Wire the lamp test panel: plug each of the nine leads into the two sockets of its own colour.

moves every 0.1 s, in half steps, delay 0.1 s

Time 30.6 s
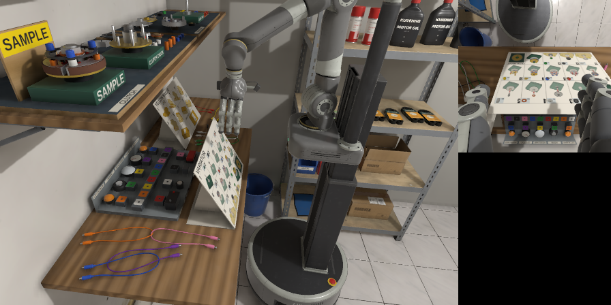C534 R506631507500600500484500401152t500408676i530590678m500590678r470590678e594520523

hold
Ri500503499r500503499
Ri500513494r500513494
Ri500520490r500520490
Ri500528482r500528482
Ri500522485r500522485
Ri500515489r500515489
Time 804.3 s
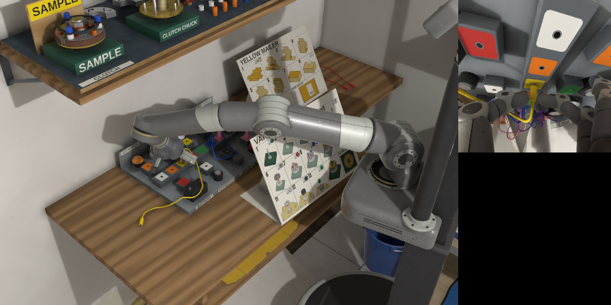C539 R455796613529582549414499552015t500479659i530604672m500517661r470606671e527713554

Ri500514490r500514489
R500500500i500510492r500511491
Rr500508493
Rt500505500i500504497m500495500
hold
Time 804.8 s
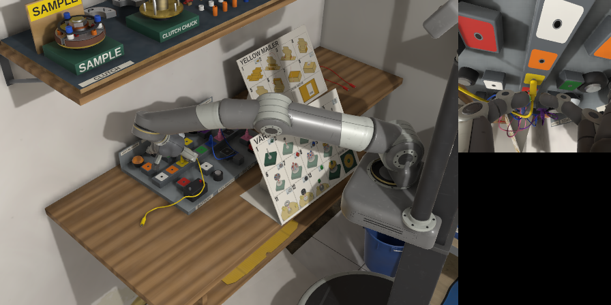C539 R455795614529582549414499552014t500480658i530623658m500518661r470623658e527711554

R502500498t500505500m500494500r500501499
Rt500501500m500494500
Rt500498500m500494500
Rt500502498i500499501m500494496r500499501
Rt500504498i500498502m500494496r500497503
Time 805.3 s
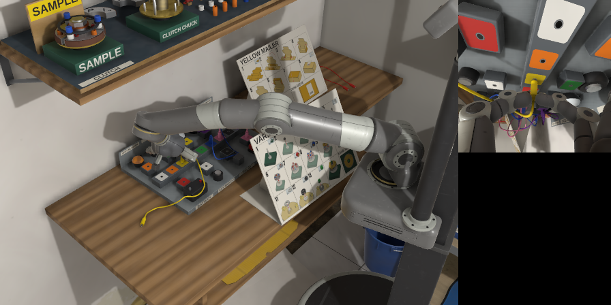C539 R456795614529582549414499552005t500483658i530625657m500511661r470624657e527711554

Ri500497503r500496504
Rt500505498i500497503m500494497r500495504
Rt500505498i500497503m500493496r500494505
R498502500t500506498i500496503m500492496r500495504
Rt500506497i500496503m500491495r500494505
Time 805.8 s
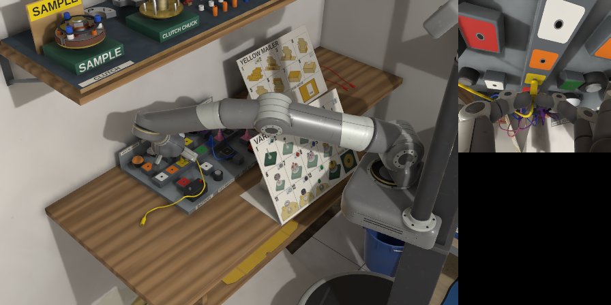C539 R456795614529582549415499552004t500484658i530621660m500511661r470618662e527711554

Ri500497503r500494504
R500504500t500507496i500494504m500490494r500496503
Rm500489493
R500506500t500508496i500496503m500488493r500499501
R500508500i500498502r500499500
R500510500t500509495i500499501m500487492
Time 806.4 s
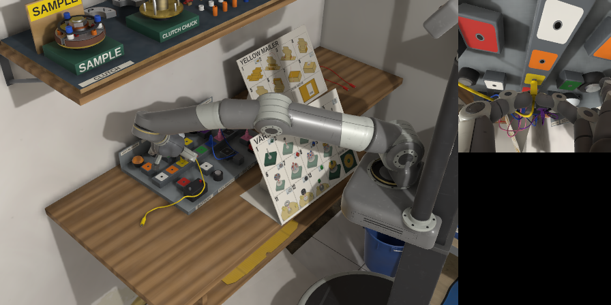C539 R455795614529582549414499552004t500484658i530613666m500511661r470612667e527711554

R500514500m500486491
R500516500i500501499m500485491
R500518502t500510495i500500499m500484491
R502520502
R502522502t500511495i500498501m500483490r500499501
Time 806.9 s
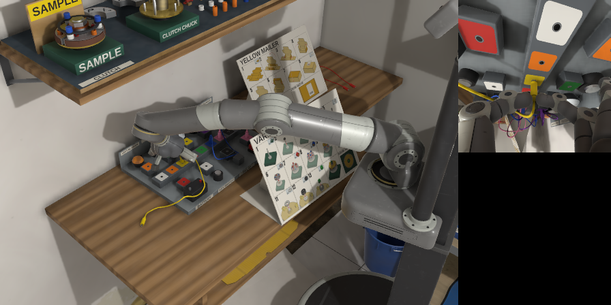C539 R455795614528582549414498552004t500484658i530612667m500512660r470611667e527712554

R502522500
R502524500t500512494m500481489
R502528502
R502528502t500513493i500498501m500480488r500498501
hold
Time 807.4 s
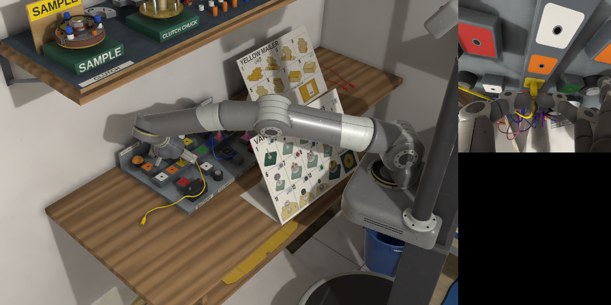C539 R455797614528582549415498552004t500484658i530611667m500512660r470611668e527712554

Ri500498502m500479488r500498501
hold
Rt500515492i500498501m500478486r500499501
hold
Rt500515491i500498501m500476485r500498501
R502520502
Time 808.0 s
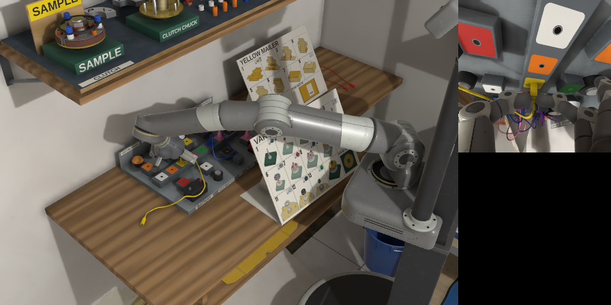C539 R455797614528582549414498552004t500484658i530607670m500512660r470608670e527712554

R502510502t500511494i500504498m500483490r500503498
R502498502t500503498i500512492m500496497r500511492
R502496502t500497500i500516489m500505500r500517488
R500496500t500496500i500514489m500507500r500515489
R498492496t500495501m500508501r500509493
